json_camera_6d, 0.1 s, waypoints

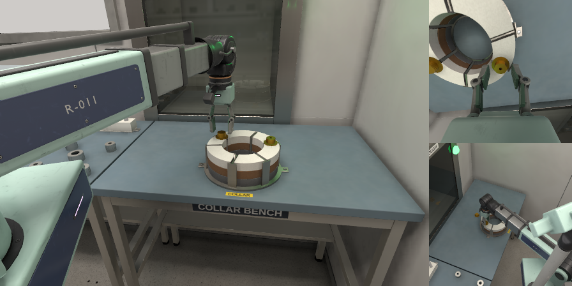R 22 -47 768, 4 89 45, -95 -11 29, 44. Base. Camera 1174, -4 -89 -45
{"arm": {"position": [0.022, -0.047, 0.768], "rotation": [-0.309, 0.436, -0.845, -0.950, -0.106, 0.292], "gripper": 0.044}, "base": [0.000, 0.000, 0.000]}

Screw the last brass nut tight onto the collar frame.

{"arm": {"position": [0.025, -0.057, 0.767], "rotation": [-0.109, 0.449, -0.887, -0.993, -0.016, 0.114], "gripper": 0.044}, "base": [0.000, 0.000, 0.000]}
